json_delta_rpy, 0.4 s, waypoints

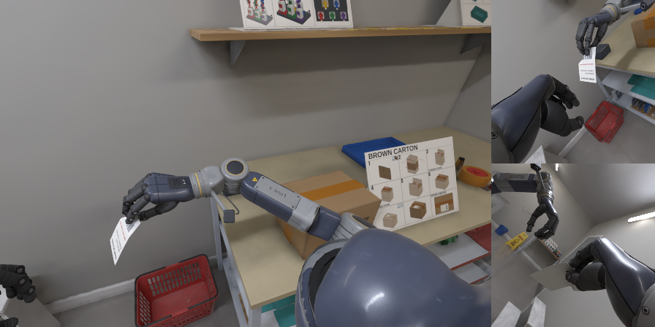R 510 -153 297, 44 66 -61, 8 64 76, 0, tips 15 42 124, 21 54 125, 4 54 125, -12 49 121, -28 52 109. L 469 50 286, 11 -31 -95, -59 75 -31, 21, tips 15 -27 124, 20 -61 126, 4 -64 125, -13 -64 122, -28 -59 109. Base. Head -46 33. Camera 96 -66 663, 58 -61 -54, -72 -69 0

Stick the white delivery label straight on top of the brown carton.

{"right": {"position": {"x": -22.7, "y": 68.5, "z": 15.4}, "rotation": {"roll": -1.1, "pitch": 1.1, "yaw": 18.3}, "grip": 0.01, "thumb": {"thumb_x": -0.6, "thumb_y": 7.3, "thumb_z": -2.4}, "index": {"index_x": -0.4, "index_y": -5.6, "index_z": -2.0}, "middle": {"middle_x": 0.2, "middle_y": -2.0, "middle_z": -0.9}, "ring": {"ring_x": -0.7, "ring_y": 0.2, "ring_z": 0.2}, "little": {"little_x": 0.0, "little_y": -0.4, "little_z": 0.0}}, "left": {"position": {"x": -0.5, "y": 0.5, "z": 0.1}, "grip": 0.06, "thumb": {"thumb_x": 0.1, "thumb_y": -8.1, "thumb_z": 0.0}, "index": {"index_x": 0.8, "index_y": 9.1, "index_z": 0.1}, "middle": {"middle_x": 0.0, "middle_y": 7.5, "middle_z": 0.0}, "ring": {"ring_x": 0.0, "ring_y": 9.9, "ring_z": 0.1}, "little": {"little_x": 0.0, "little_y": 6.0, "little_z": 0.0}}, "base": {"forward": 0.0, "left": 0.5, "turn_left": 0.0}, "head": {"pan": 0.1, "tilt": 0.0}}
